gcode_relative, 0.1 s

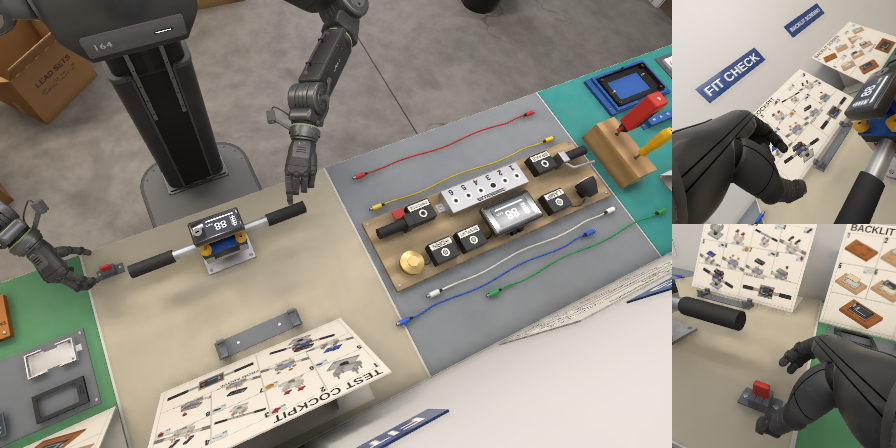R 411 -283 57, 5 54 -84, 100 -4 4, 61, tips 12 2 105, 20 76 106, 5 75 105, -9 34 56, -18 32 50. L 482 176 192, 43 -26 -87, -74 44 -50, 23, tips 13 -14 105, 13 -64 105, 5 -36 62, -8 -34 55, -18 -33 50. Base. Camera 869 12 1015, -32 25 -92, 43 90 9

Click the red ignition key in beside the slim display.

T1 G91 G1 X1.0 Y4.4 Z-4.4 A0.0 B0.0 C0.0 S42.2
T1 M100 (thumb) 0.0 1.9 0.0
T1 M100 (index) 0.3 -2.4 0.0
T1 M100 (middle) 0.0 -3.3 0.0
T2 G91 G1 X0.0 Y0.0 Z0.0 A0.0 B0.0 C0.0 S23.4
